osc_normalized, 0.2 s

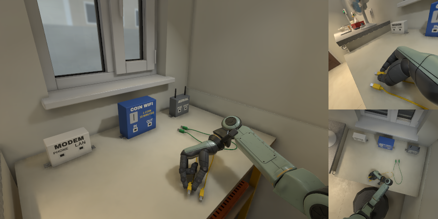R 397 135 26, -51 56 -65, 75 67 0, 0, tips 20 41 149, 22 68 150, 8 53 80, -13 48 72. Base. Camera 102 434 472, 77 -49 -40, -53 -85 3

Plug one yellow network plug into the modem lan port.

[0.000, 0.000, 0.074, 0.000, 0.000, 0.000, 0.99, 0.000, 0.000, 0.000, 0.000, 0.000, 0.000, 0.000, 0.000, -0.008, 0.000, 0.004, -0.013, 0.000, 0.000, 0.000]
